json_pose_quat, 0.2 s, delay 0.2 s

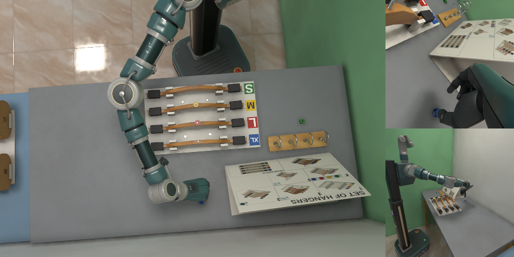R 601 -387 871, 24 -4 -97, 20 98 1, 20, tips 15 22 124, 15 71 125, 6 44 74, -9 40 65, -21 39 59. Base. Camera 540 -372 2119, -12 5 -99, 44 90 -1
{"arm": {"position": [0.601, -0.387, 0.871], "rotation": [0.123, 0.100, 0.987, -0.007], "gripper": 0.020, "thumb": [0.015, 0.022, 0.124], "index": [0.015, 0.071, 0.125], "middle": [0.006, 0.044, 0.074], "ring": [-0.009, 0.040, 0.065], "little": [-0.021, 0.039, 0.059]}, "base": [0.000, 0.000, 0.000]}

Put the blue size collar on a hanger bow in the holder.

{"arm": {"position": [0.644, -0.407, 0.837], "rotation": [0.125, 0.182, 0.975, -0.020], "thumb": [0.015, 0.023, 0.124], "little": [-0.022, 0.039, 0.059]}}
